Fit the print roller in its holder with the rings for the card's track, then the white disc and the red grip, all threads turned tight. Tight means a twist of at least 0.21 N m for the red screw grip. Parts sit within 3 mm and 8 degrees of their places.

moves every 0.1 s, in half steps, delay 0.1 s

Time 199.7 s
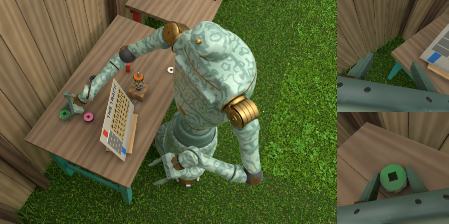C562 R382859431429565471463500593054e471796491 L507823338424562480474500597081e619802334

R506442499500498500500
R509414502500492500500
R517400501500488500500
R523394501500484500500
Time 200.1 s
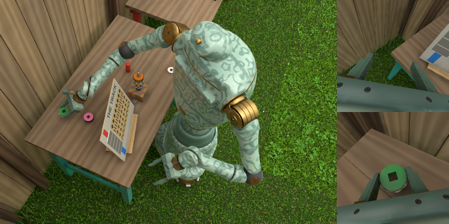C562 R383849430430564470461500592054e469793497 L507823338424562480474500597081e619802334

R528394500500482500500e490456559
R530394501498482499500
R528400500498484499500
R523416501500486500500
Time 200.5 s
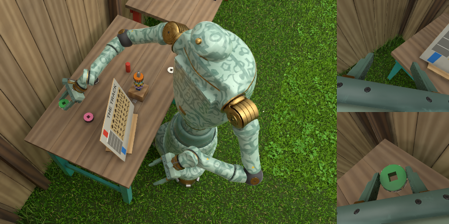C562 R389824431434564461449501586054e466781512 L507823338424562480474500597081e619802334

R516436500500490500500
R507464501500494500500
R503486500
hold
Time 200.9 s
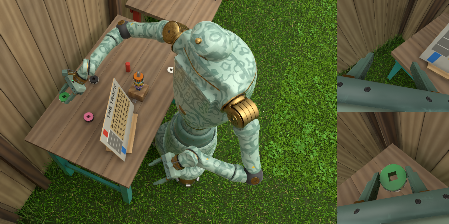C562 R392813430437564457444501583054e466776515 L507823338424562480474500597081e619802334

hold
B497499497
B489496490
B477493479
B465490468
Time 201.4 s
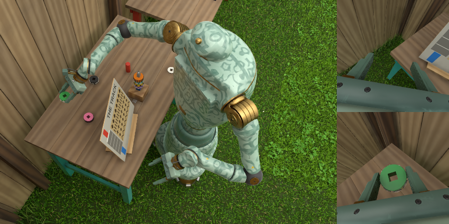C562 R393814436436565458445500584054e471776522 L507824341424562481476500597081e619802336

B455487458
B447484451
B441483446
B438483444
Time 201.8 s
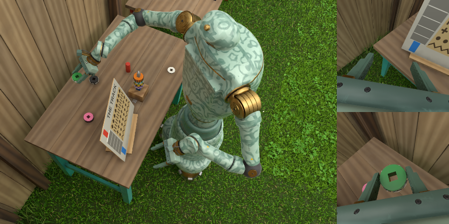C562 R405814468432564465455500589054e489776543 L508824362422562489487500599081e619802344

B438483444
B441484446
B447485451
B456487459
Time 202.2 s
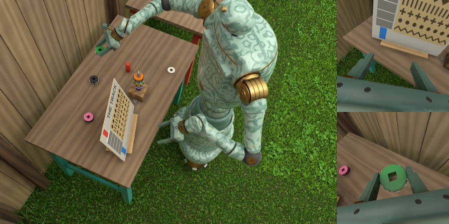C562 R434813520427564477471501596054e533776581 L516823397421562503504500600081e621802361

B466490468
B477493479
B490497490
hold
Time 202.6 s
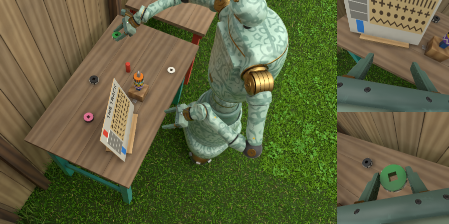C562 R450813541425564483479501598054e550776592 L522823412422562510513500599081e623802366

hold
hold
hold
hold
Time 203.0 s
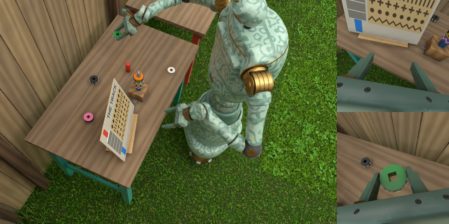C562 R449813541425564484479501598054e550776591 L521823412422562510513500599081e623802366

hold
hold
hold
R522494478500490500500
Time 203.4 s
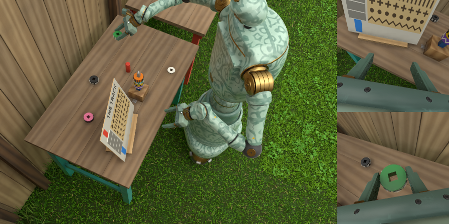C562 R449813541425564484479501598054e550776591 L521823412422562510513500599081e623802366

R543490451500478500500
R565488428500468500500
R578486418500464500500
R585486416500462500500
